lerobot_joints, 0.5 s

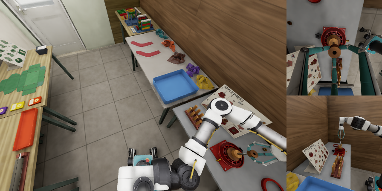R joints 110 33 70 107 74 97 -47, 114 -728 277, 0 1 -100, 11 99 1, 37, tips 0 -23 199, 22 13 199, -22 13 199. Torso joints 296. Base. Camera 113 -13 1051, 52 -1 -85, -3 -100 -1
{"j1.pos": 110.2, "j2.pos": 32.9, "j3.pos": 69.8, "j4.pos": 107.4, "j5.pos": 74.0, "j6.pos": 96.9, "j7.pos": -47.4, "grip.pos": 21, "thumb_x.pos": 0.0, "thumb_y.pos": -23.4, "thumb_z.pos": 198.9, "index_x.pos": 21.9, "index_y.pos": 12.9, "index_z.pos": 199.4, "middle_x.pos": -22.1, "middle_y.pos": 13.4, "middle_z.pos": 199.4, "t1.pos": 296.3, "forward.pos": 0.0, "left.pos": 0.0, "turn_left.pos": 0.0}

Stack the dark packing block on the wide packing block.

{"j1.pos": 109.7, "j2.pos": 32.8, "j3.pos": 71.1, "j4.pos": 107.5, "j5.pos": 74.9, "j6.pos": 96.1, "j7.pos": -46.9, "grip.pos": 13, "thumb_x.pos": 0.0, "thumb_y.pos": -6.3, "thumb_z.pos": 193.8, "index_x.pos": -3.3, "index_y.pos": -1.7, "index_z.pos": 190.0, "middle_x.pos": 2.9, "middle_y.pos": -1.6, "middle_z.pos": 189.4, "t1.pos": 296.4, "forward.pos": 0.0, "left.pos": 0.0, "turn_left.pos": 0.0}
